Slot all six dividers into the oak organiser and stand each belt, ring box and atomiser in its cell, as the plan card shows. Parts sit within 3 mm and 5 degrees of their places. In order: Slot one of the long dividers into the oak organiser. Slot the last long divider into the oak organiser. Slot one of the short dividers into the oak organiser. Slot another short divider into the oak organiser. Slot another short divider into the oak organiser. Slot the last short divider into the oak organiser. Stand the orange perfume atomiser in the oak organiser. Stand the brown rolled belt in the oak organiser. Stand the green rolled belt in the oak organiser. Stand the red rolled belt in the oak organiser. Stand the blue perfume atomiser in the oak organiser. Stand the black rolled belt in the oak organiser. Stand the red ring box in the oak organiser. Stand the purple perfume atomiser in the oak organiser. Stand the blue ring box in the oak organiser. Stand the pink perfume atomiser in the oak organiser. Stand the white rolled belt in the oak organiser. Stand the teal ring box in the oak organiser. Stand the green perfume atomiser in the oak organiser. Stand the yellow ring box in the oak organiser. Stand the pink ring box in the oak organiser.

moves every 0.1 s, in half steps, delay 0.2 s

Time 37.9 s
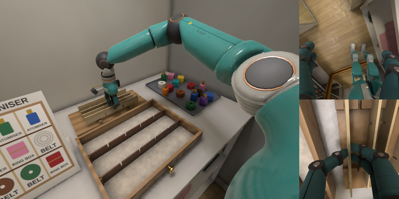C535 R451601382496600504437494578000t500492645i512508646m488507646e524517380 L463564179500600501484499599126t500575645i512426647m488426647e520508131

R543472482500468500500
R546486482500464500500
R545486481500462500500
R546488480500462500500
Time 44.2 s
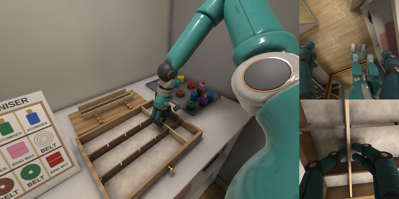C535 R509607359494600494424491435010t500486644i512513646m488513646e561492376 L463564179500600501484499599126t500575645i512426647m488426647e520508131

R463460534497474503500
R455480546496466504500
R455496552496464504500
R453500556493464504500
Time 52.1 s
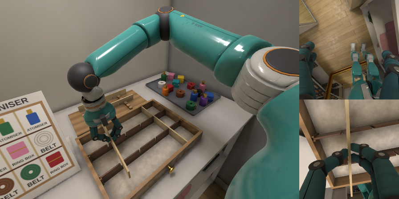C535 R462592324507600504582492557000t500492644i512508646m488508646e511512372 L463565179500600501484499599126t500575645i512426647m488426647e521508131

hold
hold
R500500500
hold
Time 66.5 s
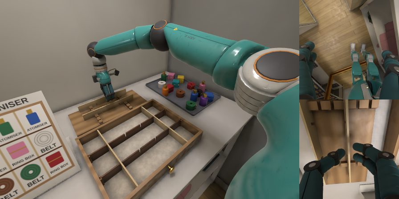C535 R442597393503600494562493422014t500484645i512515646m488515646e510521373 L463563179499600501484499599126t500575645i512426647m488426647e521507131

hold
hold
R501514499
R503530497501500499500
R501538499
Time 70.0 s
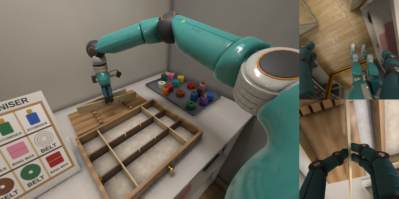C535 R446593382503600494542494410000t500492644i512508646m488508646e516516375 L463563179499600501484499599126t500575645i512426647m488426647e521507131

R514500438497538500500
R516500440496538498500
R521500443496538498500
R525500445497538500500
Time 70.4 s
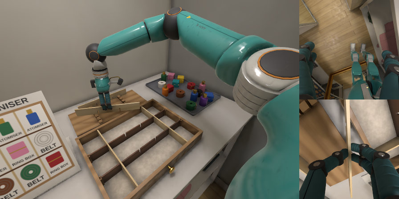C535 R448593370501600493519493402000t500492644i512508646m488508646e520513377 L463563179499600501484499599126t500575645i512426647m488426647e521507131

R528500448497538500500
R531500448497538500500
R536500451497538500500
R541500452497538500500
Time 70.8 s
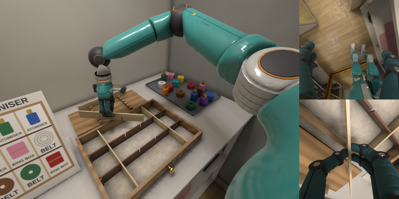C535 R454593357499600491487491401000t500492644i512508646m488508646e525511378 L463563179499600501484499599126t500575645i512426647m488426647e521507131

R545500457497538500500
R547500457497540500500
R549500459497540500500
R549500459497538500500
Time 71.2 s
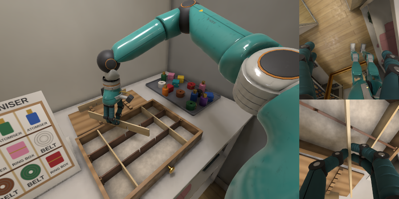C535 R463593347495599491460490409000t500492644i512508646m488508646e531509380 L463563179499600501484499599126t500575645i512426647m488426647e521507131

R549500459497538500500
R544500460497536500500
R539500462499532501500
R527504470500524500500
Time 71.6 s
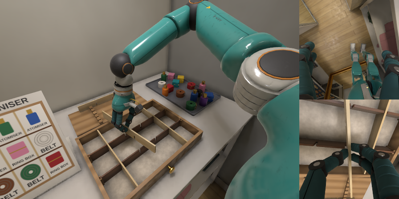C535 R473593340493599491439488422000t500492644i512508646m488508646e537506381 L463563179499600501484499599126t500575645i512426647m488426647e521507131

R514510482499516499500
R506508492
hold
R500500500
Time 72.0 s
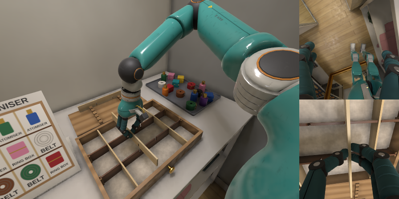C535 R479595333491599492425488435000t500492644i512508646m488508646e538506381 L463563179499600501484499599126t500575645i512426647m488426647e521507131

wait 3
R500502500
R500508500
R500510500501500499500
R499512499
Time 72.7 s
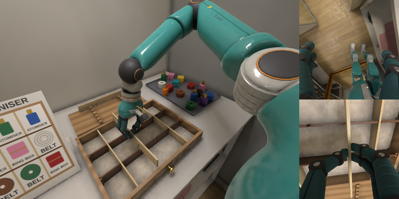C535 R479595333491599492425488435000t500492644i512508646m488508646e538506381 L463563179499600501484499599126t500575645i512426647m488426647e521507131

R499512499
R500512500
R501510501
R501510501
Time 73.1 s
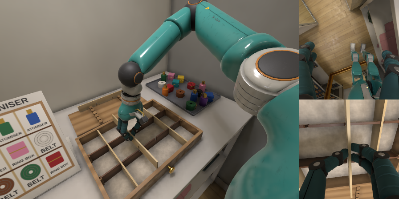C535 R479597333491599492425488435000t500492644i512508646m488508646e536507381 L463563179499600501484499599126t500575645i512426647m488426647e521507131

R500512500
R500512500
R500512500t500521488i500482491m500482491
R500510500
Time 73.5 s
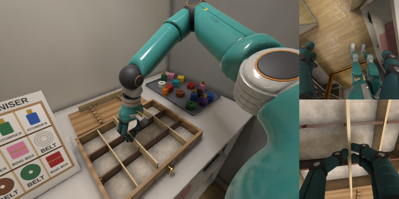C535 R479600333491599493425488435000t500492644i512508646m488508646e535508381 L463563179499600501484499599126t500575645i512426647m488426647e521507131

R500510500
R500512500
R500512500
R500510500
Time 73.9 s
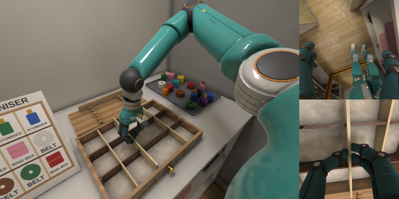C535 R479602333491599492425489435000t500492644i512508646m488508646e534508381 L463563179499600501484499599126t500575645i512426647m488426647e521507131

R500510500
R500512500
R500512500
R500512500
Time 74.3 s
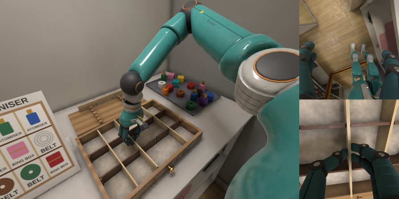C535 R479605333491599492425488435000t500492644i512508646m488508646e533509381 L463563179499600501484499599126t500575645i512426647m488426647e521507131

R500508500
R500504500
hold
hold
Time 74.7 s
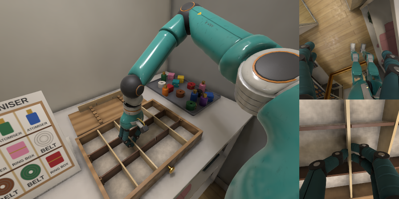C535 R479607333491599492425488435000t500492644i512508646m488508646e532510381 L463563179499600501484499599126t500575645i512426647m488426647e521507131

Rt500512494i500490495m500490495
Rt500501500i500499500m500499500
Rt500499500i500501500m500501500
Rt500498500i500502500m500502500
Rt500497500i500503500m500503500
Ri500503500
Rm500502500
Rt500498500m500502500
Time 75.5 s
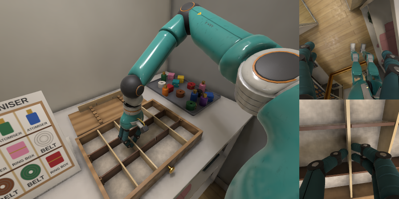C535 R479607333491599492425488435006t500488645i512511646m488511646e532510381 L463563179499600501484499599126t500575645i512426647m488426647e521507131

Rt500497500i500501500m500502500
Ri500501500
R500490503
R498468504500502500500i500501500m500501500
R494450514499508501500t500499500i500501500m500501500
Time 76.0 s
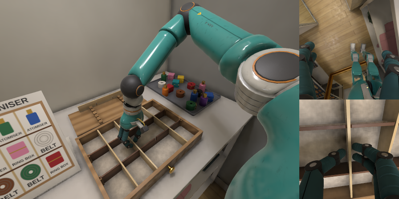C535 R479607333491599492425489435011t500485645i512514646m488514646e532510381 L463563179499600501484499599126t500575645i512426647m488426647e521507131

R487450533499518501500
R480462553499528501500
R480482567499534501500
R481496574500538500500
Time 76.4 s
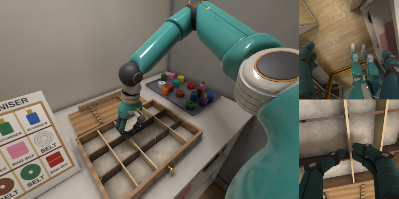C535 R477598338490599493419487442013t500484645i512514646m488514646e537507381 L463563179499600501484499599126t500575645i512426647m488426647e521507131

R481500577501538501500
R481500577500538503500
R481500577500538503500e510504502
R479500575501540501500
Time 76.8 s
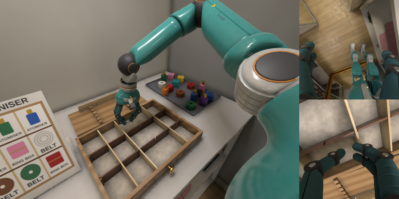C535 R472596354487599495407486467013t500484645i512514646m488515646e542505381 L463563179499600501484499599126t500575645i512426647m488426647e521507131

R474500572500540503500
R471500569500538503500
R467500568501538501500
R461500565501538501500
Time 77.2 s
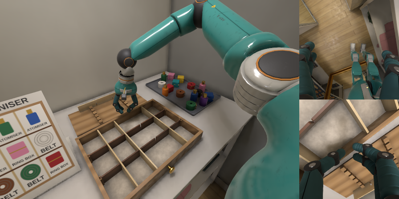C535 R467596370485599499401485495013t500484645i512514646m488515646e543505382 L463563179499600501484499599126t500575645i512426647m488426647e521507131

R456500559501538501500
R452500557501538501500
R448500555501538501500
R443500554501538501500
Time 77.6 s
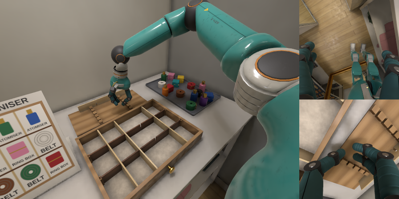C535 R458596383484599503404484523013t500484645i512514646m488515646e538507381 L463563179499600501484499599126t500575645i512426647m488426647e521507131

R441500551501538501500
R439500549501538501500
R437500549503538503500
R438500548503538503500e428528471
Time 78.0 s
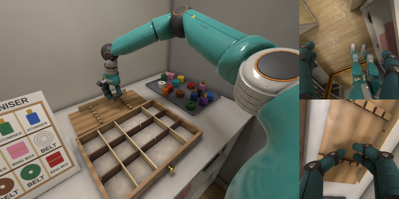C535 R446596395486599508415484550013t500484645i512514646m488515646e526512379 L463563179499600501484499599126t500575645i512426647m488426647e521507131

R442500550501538501500
R448498544503534503500
R466500537504524502500
R480500526503516500500
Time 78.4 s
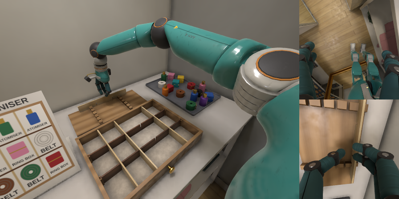C535 R435596404487599511430483569013t500484645i512515646m488515646e511519373 L463563179499600501484499599126t500575645i512426647m488426647e521507131

R491500514
hold
hold
hold
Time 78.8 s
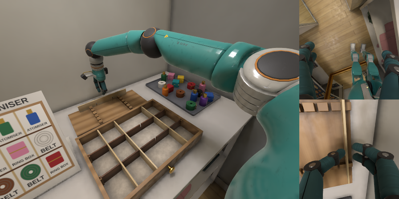C535 R430597409489598513439482577013t500484645i512515646m488515646e502525367 L463563179499600501484499599126t500575645i512426647m488426647e521507131

R500514500
R500530497
R500538497
R500538500
R500532500
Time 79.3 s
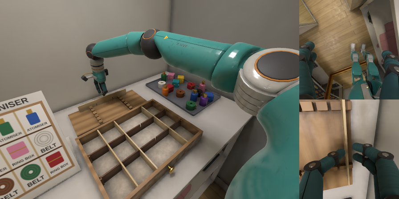C535 R430599409489598514439482577013t500484645i512515646m488515646e502527367 L463563179499600501484499599126t500575645i512426647m488426647e521507131

R500524500
R500514500
hold
hold
